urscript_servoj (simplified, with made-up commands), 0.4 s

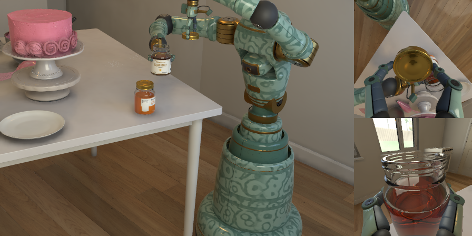R joints 95 70 -89 118 25 5 151, 477 -108 947, 60 80 0, 80 -60 0, 54, tips 0 -30 95, 0 35 95. L joints 134 2 -86 72 -59 104 101, 378 -78 1025, 0 0 -100, 90 44 0, 53, tips 0 32 97, 0 -32 97. Torso joints 211. Camera 1499 995 1438, -64 -64 -42, -72 69 5
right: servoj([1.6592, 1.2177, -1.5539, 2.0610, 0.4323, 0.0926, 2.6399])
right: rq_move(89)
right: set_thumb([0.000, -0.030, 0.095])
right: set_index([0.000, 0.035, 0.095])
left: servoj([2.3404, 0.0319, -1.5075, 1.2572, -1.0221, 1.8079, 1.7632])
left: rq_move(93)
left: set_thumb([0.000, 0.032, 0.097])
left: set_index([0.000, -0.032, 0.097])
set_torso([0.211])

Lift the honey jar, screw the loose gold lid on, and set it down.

right: servoj([1.7034, 1.2431, -1.6373, 2.2297, 0.4059, 0.1664, 2.6458])
right: rq_move(135)
right: set_thumb([0.000, 0.005, 0.083])
right: set_index([0.000, -0.020, 0.065])
left: servoj([2.3790, -0.0205, -1.5476, 1.0798, -1.0111, 1.8545, 1.8941])
left: rq_move(138)
left: set_thumb([0.000, 0.016, 0.095])
left: set_index([0.000, -0.009, 0.093])
